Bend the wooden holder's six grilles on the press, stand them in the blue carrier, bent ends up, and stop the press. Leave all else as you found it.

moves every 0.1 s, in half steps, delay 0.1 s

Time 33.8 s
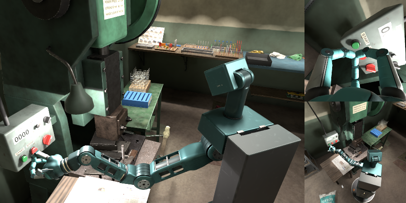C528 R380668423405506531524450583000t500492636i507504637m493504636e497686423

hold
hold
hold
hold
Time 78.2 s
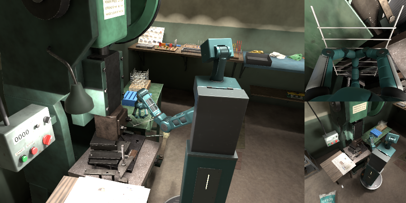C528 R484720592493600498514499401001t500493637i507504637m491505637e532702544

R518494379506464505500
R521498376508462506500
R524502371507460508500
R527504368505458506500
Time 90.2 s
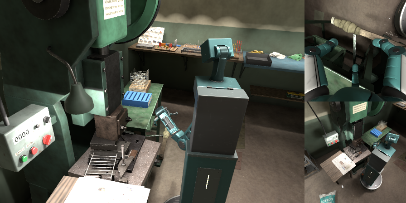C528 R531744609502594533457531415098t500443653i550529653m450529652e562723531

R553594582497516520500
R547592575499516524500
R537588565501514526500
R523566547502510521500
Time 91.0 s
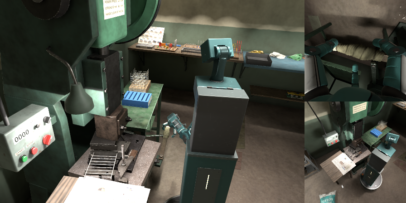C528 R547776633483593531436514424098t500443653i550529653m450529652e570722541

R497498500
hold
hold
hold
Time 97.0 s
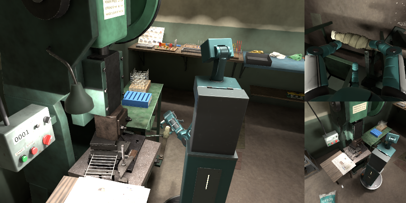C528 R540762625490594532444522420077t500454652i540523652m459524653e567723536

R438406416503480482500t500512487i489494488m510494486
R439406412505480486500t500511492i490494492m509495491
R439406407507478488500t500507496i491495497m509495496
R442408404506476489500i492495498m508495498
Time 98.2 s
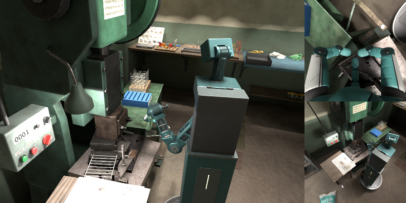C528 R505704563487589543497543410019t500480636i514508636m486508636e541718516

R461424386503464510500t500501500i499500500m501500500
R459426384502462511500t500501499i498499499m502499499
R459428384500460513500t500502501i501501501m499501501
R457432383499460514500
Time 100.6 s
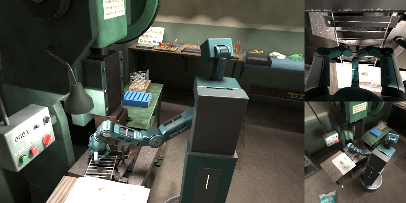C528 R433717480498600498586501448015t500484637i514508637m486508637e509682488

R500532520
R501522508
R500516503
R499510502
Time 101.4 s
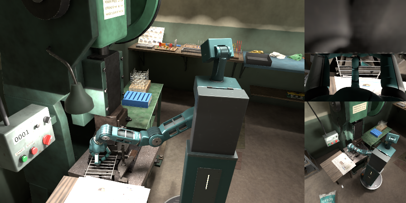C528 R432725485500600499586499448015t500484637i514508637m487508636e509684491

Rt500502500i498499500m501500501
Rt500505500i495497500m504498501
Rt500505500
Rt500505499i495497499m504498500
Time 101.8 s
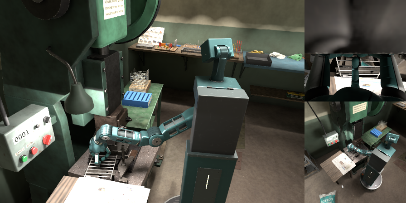C528 R432725485500600499586499448011t500486637i512507637m488507636e509684491

Rt500505500i495497500m504497500
Rt500505500i495497500m504497500
Rt500505500m500500499
Rt500502498i497498497m504498497
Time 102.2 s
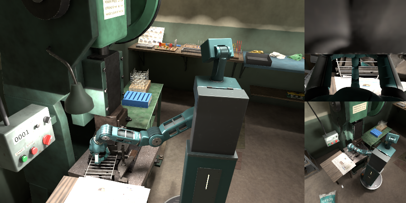C528 R432725485500600499586500448002t500491637i507504638m491505638e509684491

Rt500503496i495497495m505497495
R500498500m506497496
R502490501t500505497i493496495m508495496
R501480498t500506496i492496494m509495495
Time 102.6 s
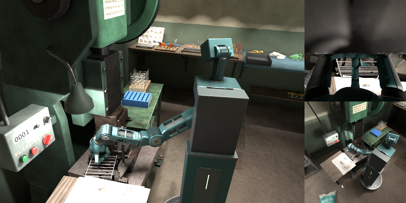C528 R432725485500600499586499448001t500492637i507504637m491505637e509684491

R499472494
R499468484
R500466477m508495495
R501470476t500504497i494497495m507496496
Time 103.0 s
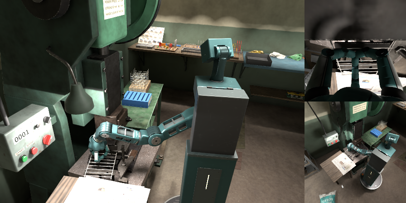C528 R432720484500600499586499448001t500492637i507504638m491505637e508682490

R500476480
R500486490
hold
hold
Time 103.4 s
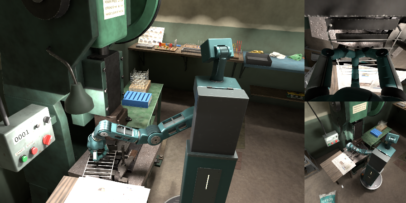C528 R432715479500600499586499448001t500492637i507504638m491505637e507679487

hold
hold
hold
hold
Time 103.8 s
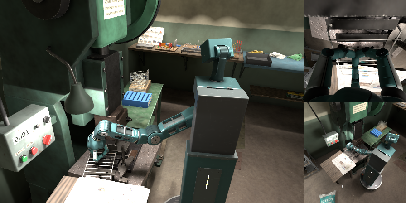C528 R432715479500600499586499448001t500492637i507504638m491505637e507679487

hold
hold
hold
hold
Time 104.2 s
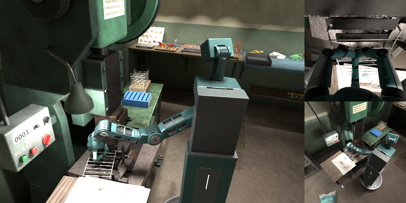C528 R432715480500600499586499448001t500492637i507504638m491505637e507679487

hold
hold
hold
hold
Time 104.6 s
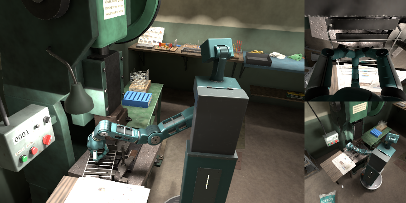C528 R432715479500600499586499448001t500492637i507504638m491505637e507679487

hold
hold
hold
hold
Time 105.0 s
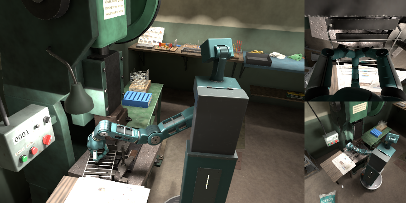C528 R432715479500600499586499448001t500492637i507504638m491505637e507679487

hold
hold
hold
hold
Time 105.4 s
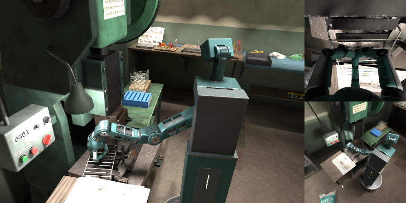C528 R432715479500600499586499448001t500492637i507504638m491505637e507679487

hold
hold
hold
hold
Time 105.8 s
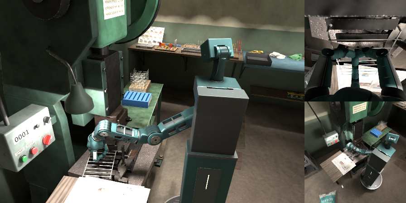C528 R432715479500600499586499448001t500492637i507504638m491505637e507679487

hold
hold
R501506506
R500514513
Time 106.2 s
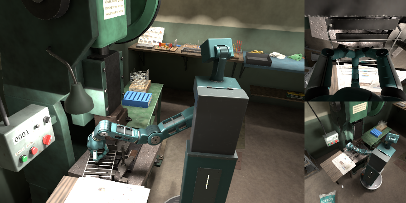C528 R432715479500600499586499448001t500492637i507504638m491505637e507679487

R502522521503500500500
R501526526
R500526520503502500500
R499524512
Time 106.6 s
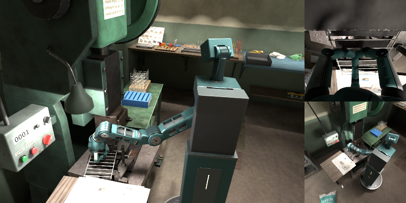C528 R432720483500600500586500448001t500492637i507504638m491505637e508681489

R501522506503500500500
R500520503
R500514500
R502508501t500505496i493496494m508496495
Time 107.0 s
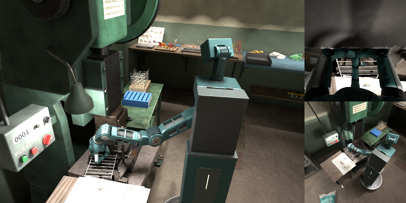C528 R432725485500600502585501448001t500492637i507504638m491505637e509683490

R502504501
Rt500506495i492495493m509495494
Ri491495492m510494493
hold
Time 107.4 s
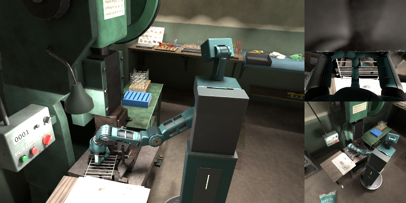C528 R432725485500600502585501448001t500492637i507504638m491505637e509683490

Rt500507494i490494491m511494492
hold
R500504500i490494492
Rt500504496i493496494m508496495
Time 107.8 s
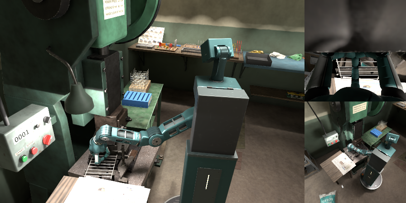C528 R432725485500600502585501448001t500492637i507504637m491505637e509683490

R499504502t500498498i500500497m501499497
Rt500493500i506503499m496502500
Rt500492500i507504499m495503500
Rt500493500i507504500m494504501
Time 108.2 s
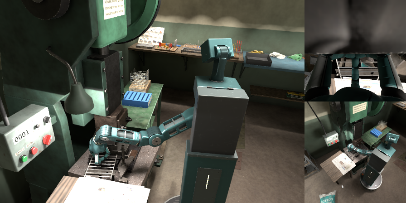C528 R432726486501600501585500448003t500490636i508505636m491505635e509683490

Rt500497500m494503502
Rt500499500i501501501
Rm496502502
hold
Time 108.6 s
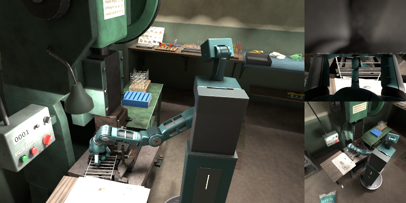C528 R432726486500600502585501448016t500484636i514508636m486508636e509683490

hold
R500498500t500500501
R501490498m498501502
R500482493
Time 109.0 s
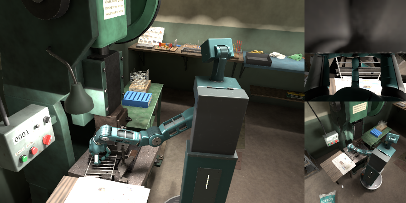C528 R432725486500600502585501448016t500484636i514508636m485509636e509683490

R500474483m501499500
R500476470m502499499
R500482463m502499499
R500490473
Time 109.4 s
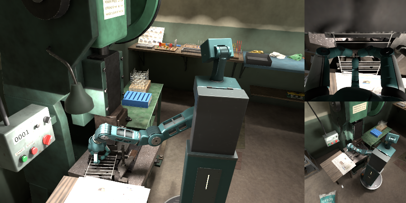C528 R432721482500600502585501448017t500484637i514508637m485509637e508681488

hold
R500500500
hold
hold
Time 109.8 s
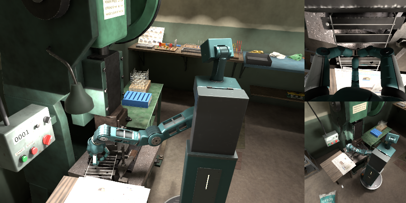C528 R432720478500600502585501448016t500484637i514508637m485508637e508679486

hold
hold
R498500499
hold
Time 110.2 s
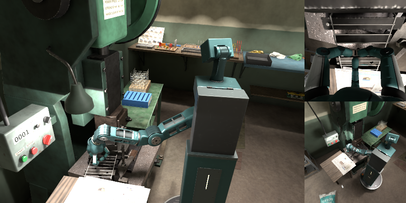C528 R432720478500600502585501448016t500484637i514508637m486508637e508679486

R500500500
hold
hold
hold
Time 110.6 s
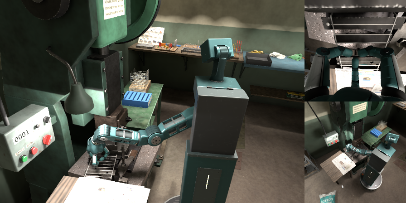C528 R431720478500600502585501448016t500484637i514508637m486508637e508679486

hold
hold
hold
hold
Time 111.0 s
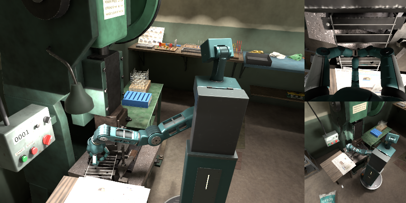C528 R431720478500600502585501448016t500484637i514508637m486508637e508679486

R503488492499500504500t500499500i501501500
R508472483497500508500t500494500i506503500m495503500
R518450469495500514500t500488500i510506500m490506500
R527432458492498517500t500485501i514508502m486508502
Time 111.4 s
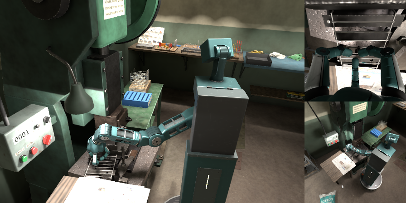C528 R432717477497600501585503448019t500482637i515509637m485509637e509680485

R536420455492498521500t500485507i516509510m484509510
R540414460489498524500t500485514i513507514m487507514
R547414470488498526500t500485512i516509512m484509512
R552414481488498526500t500484507i516509506m485509506
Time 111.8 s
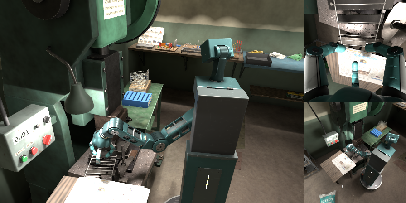C528 R439700467481598494585513448060t500462645i533519646m467519646e514686481

R557420497488498526500t500487502i513507502m488507502
R562424514489500524500
R566434532494502525500t500495500
R571446545496504525500
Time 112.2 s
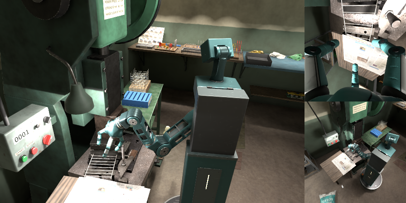C528 R450682466461591486581526447095t500445652i549528652m452528652e518691479

R575458561500508523500
R577466575503514522500t500499500
R573472589507526518500
R569480601512536511500
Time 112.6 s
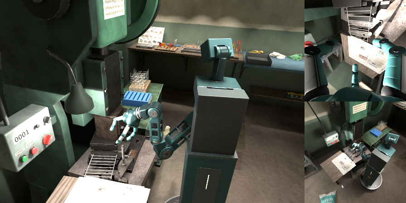C528 R466672478444582488571540442098t500443652i550529652m451528652e522697480

R561488608513546502500
R555496613512554497500
R552508614512558491500
R555524613511560486500
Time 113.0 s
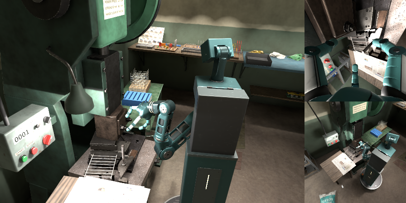C528 R479669499439579509552547429098t500442652i550529652m451528652e522698481

R555538613508556483500
R553550612504552481500
R549562611502548481500
R545570611502542481500
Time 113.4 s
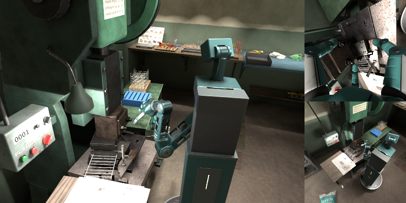C528 R493677526460584537521548415098t500442652i550529652m451528652e524703491

R542574611499538482500
R537576610496536485500
R534578608496532489500
R535578606497530490500
